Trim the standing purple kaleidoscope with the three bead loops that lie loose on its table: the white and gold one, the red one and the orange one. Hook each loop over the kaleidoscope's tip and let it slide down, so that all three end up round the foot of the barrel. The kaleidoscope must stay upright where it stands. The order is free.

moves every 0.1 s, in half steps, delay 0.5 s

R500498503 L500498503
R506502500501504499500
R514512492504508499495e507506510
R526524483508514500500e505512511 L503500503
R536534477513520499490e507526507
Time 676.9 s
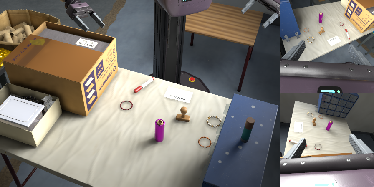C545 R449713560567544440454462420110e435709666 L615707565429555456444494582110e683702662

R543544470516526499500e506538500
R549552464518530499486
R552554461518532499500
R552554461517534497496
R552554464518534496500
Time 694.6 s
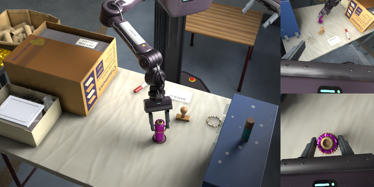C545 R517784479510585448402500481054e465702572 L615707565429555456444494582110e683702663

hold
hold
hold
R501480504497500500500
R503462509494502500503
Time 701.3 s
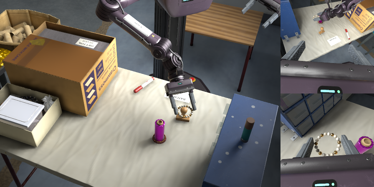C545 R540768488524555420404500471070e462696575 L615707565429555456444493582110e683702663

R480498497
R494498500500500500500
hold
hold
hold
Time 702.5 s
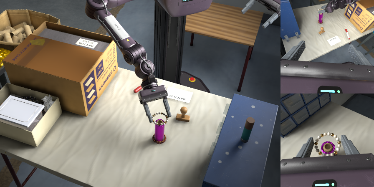C545 R517768479529555422406500465070e448701586 L615707565429555456444494582110e683702663

R499524501
R499534501
R499538501
R500540503
R500540503
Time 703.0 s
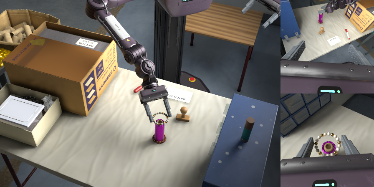C545 R517768479529555422406500465070e448701586 L615707565429555456444494582110e683702663

R500536503
R500528503500500500522
R500514503
hold
R500498503
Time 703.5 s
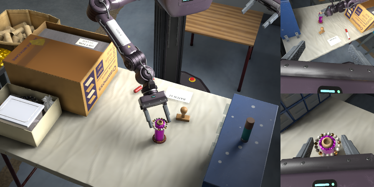C545 R517778479529555422406500465070e451703584 L615707565429555456444493582110e683702663

hold
hold
hold
hold
R500482508
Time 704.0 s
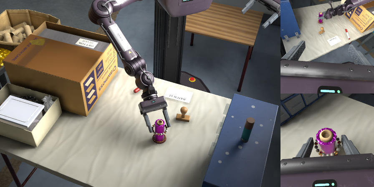C545 R517784479529555422406500465077e452705582 L615707565429555456444494582110e683702663

R497462514500500500506
R491440522
R488422531500500500512
R485408542
R484406549500500500505
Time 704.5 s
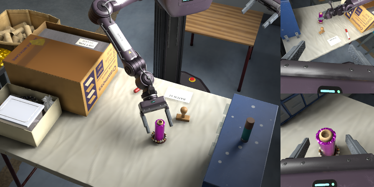C545 R517784479529555422406500465092e452705582 L615707565429555456444493582110e683702663

R482414551
R482426551
R487446541
R491464528
R495482515
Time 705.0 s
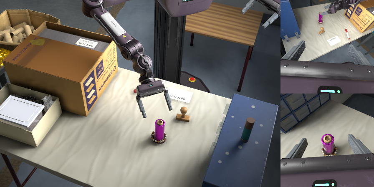C545 R514765488529555422406500465108e443702593 L615707565429555456444493582110e683702663

hold
hold
hold
hold
hold
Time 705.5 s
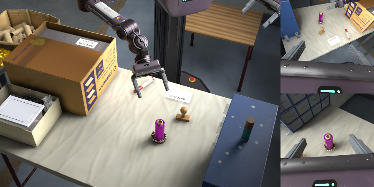C545 R510749498529555422406500465109e436704606 L615707565429555456444494582110e683702663

hold
hold
hold
hold
hold
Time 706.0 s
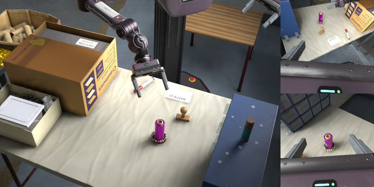C545 R510749498529555422406500465109e435704606 L615707565429555456444494582110e683702662

hold
hold
hold
hold
hold
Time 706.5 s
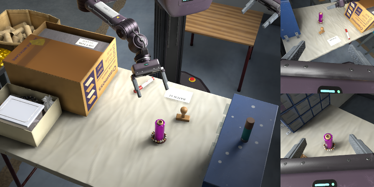C545 R510749498529555422406500465109e435704606 L615707565429555456444494582110e683702663

done
